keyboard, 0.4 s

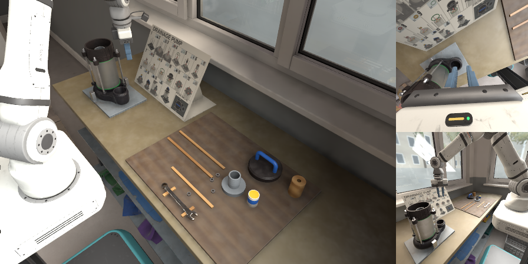R -283 543 1040, 0 100 2, 29 2 -96, 21. Base. Camera 809, 0 68 73, 100 1 0

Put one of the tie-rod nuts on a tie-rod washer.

> d62 f30 s83 q16
